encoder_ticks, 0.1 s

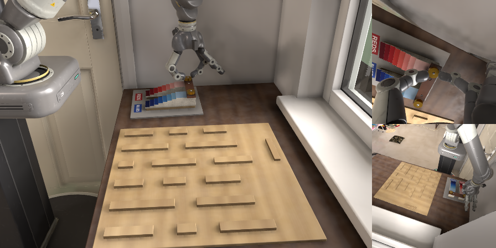R joints 8 43 52 108 -58 59 21, 500 286 70, 0 3 -100, 88 47 1, 20, tips 0 -23 158, 30 121 160, 0 20 161, -30 122 160. Torso joints 652. Camera 549 -877 548, -5 86 -50, 100 4 -2
2140,2532,2645,3274,1393,2719,2289,20,0,-23,158,30,121,160,0,20,161,-30,122,160,652

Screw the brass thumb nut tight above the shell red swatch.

2114,2511,2607,3274,1433,2700,2548,4,0,-8,150,30,114,166,0,-5,145,-30,112,167,652
